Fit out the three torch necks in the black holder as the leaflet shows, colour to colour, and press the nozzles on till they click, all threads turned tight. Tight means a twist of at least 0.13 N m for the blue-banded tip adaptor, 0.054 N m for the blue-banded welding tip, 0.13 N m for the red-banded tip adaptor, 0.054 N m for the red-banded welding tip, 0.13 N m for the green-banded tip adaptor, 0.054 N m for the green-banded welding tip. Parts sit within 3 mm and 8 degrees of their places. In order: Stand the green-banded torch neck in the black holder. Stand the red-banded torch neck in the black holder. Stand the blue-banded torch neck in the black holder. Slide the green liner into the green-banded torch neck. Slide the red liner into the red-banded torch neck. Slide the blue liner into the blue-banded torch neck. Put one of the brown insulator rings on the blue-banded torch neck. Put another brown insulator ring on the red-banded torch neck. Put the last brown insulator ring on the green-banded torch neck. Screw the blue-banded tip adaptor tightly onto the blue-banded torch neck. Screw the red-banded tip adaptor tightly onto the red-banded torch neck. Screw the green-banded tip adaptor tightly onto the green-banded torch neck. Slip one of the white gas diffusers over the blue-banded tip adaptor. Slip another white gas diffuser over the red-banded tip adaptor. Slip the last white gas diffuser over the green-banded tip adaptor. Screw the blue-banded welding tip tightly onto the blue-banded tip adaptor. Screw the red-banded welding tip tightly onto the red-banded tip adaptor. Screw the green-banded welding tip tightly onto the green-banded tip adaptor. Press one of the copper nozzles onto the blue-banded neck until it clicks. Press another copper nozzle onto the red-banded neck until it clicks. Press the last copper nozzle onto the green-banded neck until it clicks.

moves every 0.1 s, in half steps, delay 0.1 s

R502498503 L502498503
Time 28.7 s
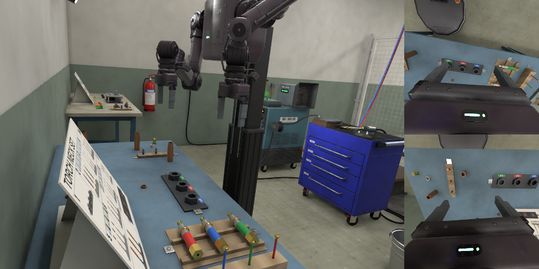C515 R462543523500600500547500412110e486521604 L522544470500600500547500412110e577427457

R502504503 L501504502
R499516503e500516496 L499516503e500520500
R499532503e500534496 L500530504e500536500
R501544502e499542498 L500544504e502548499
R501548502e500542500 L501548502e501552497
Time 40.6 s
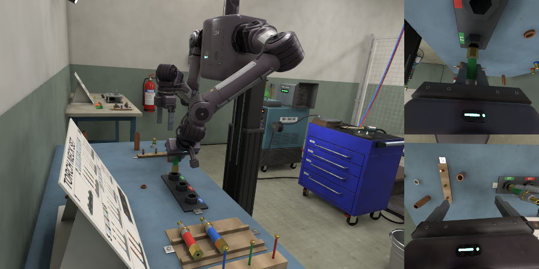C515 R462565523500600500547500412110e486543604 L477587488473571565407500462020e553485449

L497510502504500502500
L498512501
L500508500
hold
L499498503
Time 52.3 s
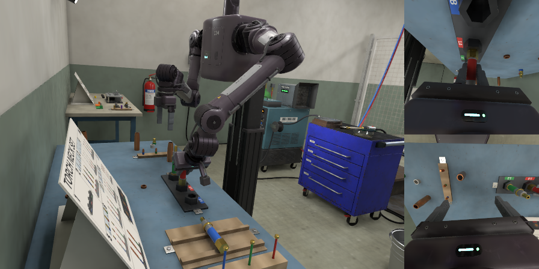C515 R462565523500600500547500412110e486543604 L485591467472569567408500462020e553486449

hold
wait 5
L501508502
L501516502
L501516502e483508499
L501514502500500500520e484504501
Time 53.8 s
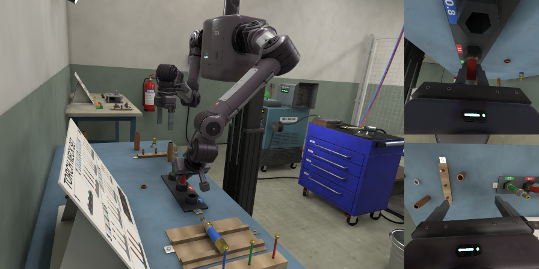C515 R462565523500600500547500412110e486543604 L485596467472569567408500462027e550488450

hold
hold
hold
hold
L502494499
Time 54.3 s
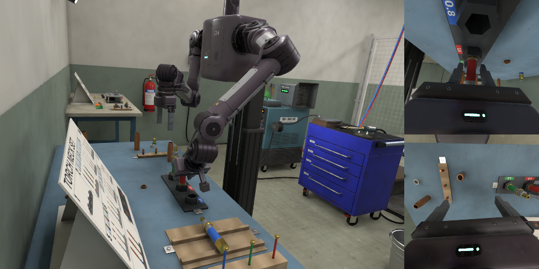C515 R462565523500600500547500412110e486543604 L485596467472569567408500462040e550488450

L508480486
L513466473498500501506
L519456459494500499500
L524454449486500492500
L532460423462500484500
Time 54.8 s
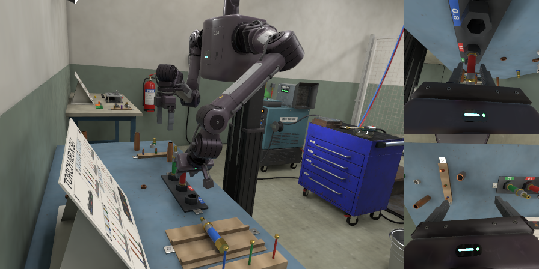C515 R462565523500600500547500412110e486543604 L487590461473570565408499462044e553484449

L541472396438500473500
L546486378425500467500
L549498367421500465500
L550506362418500464500e481490496
L548510363418500464500e464496495
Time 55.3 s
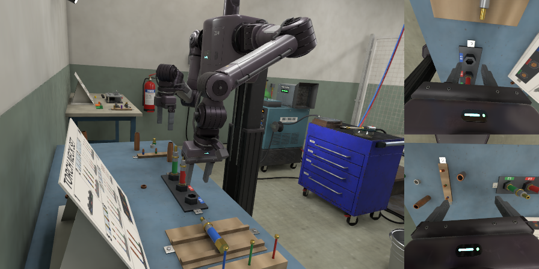C515 R462565523500600500547500412110e486543604 L498584431493598516408500461046e560475448

L545510370421500465500e449504494
L540512380426500469500
L532518404436500474500
L524522430448500478500
L513522461464500485500e455542507
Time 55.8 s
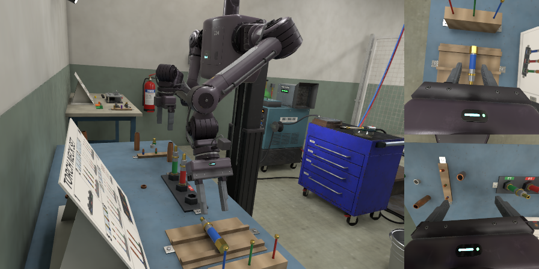C515 R462565523500600500547500412110e486543604 L509588397521584450408500461046e547478448

L506520487476500492500
L504512500
hold
hold
hold
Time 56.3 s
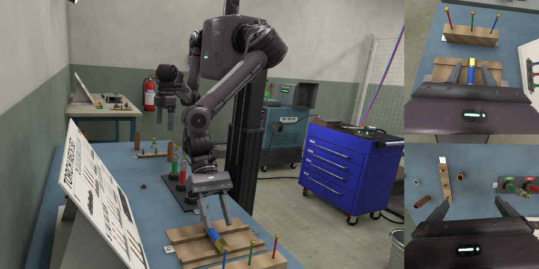C515 R462565523500600500547500412110e486543604 L511592391527571435408500461046e540484449

hold
L498516504499502498500
L496534505
L497540507
L497536507
L499528506
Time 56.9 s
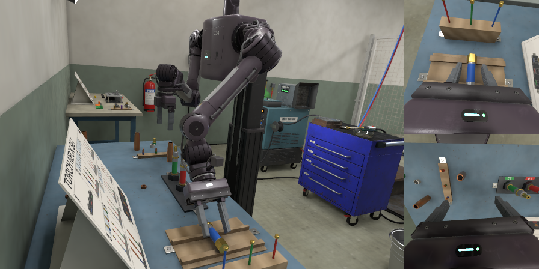C515 R462565523500600500547500412110e486543604 L511599392527571435408501462046e536489451

L500518504500500500460
L501508502500500500460
L501500502498500501460
hold
L502496503500502500468
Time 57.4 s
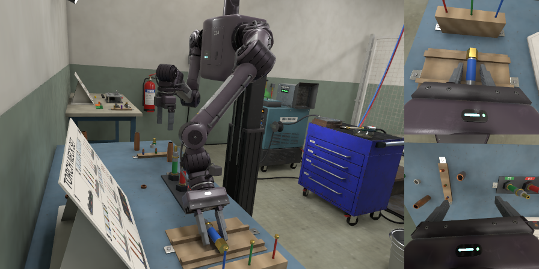C515 R462565523500600500548500412110e486543604 L510604392527571435408500462032e534492452

hold
L501496502500500500500
hold
hold
hold
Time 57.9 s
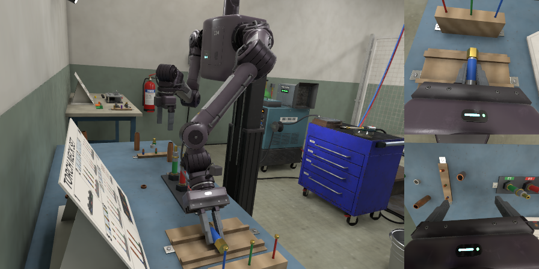C515 R462565523500600500547500412110e486543604 L510604392527571434407500462020e534492452

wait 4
L500474504
L500450507507500503500
L495440522529498512500
L488438548552498522500
L474444583569500530500
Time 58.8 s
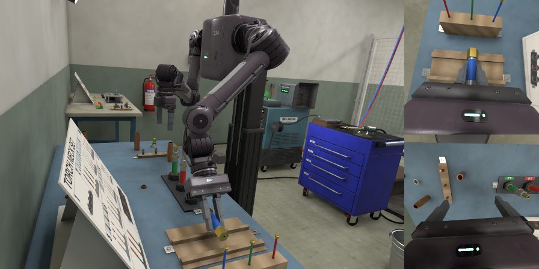C515 R462565523500600500547500412110e486543604 L509594395523581446408500462020e542485449

L463454613581500534500
L458466631587500537500
L454474636588500539500e517496501
L457480629585500536500e496504500
L462484619577502532500
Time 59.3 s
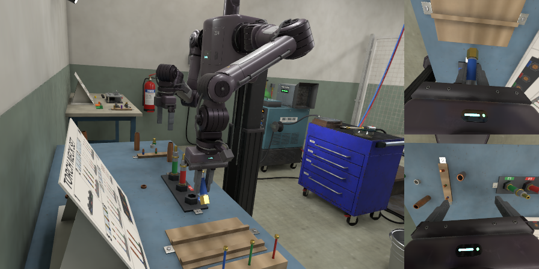C515 R462565523500600500547500412110e486543604 L499585427491598520408500462020e558476448

L471496596565500528500
L478506573550500523500
L488512545536500515500
L494514520523500509500
L498508508510500505500
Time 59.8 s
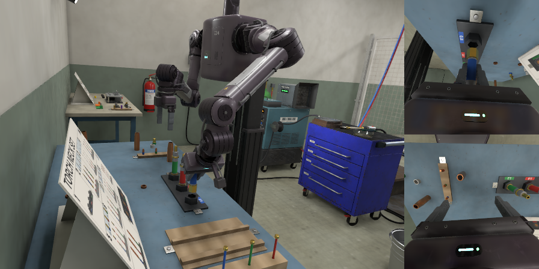C515 R462565523500600500547500412110e486543604 L493586446474573563407500462020e552483449

hold
hold
hold
hold
hold
hold
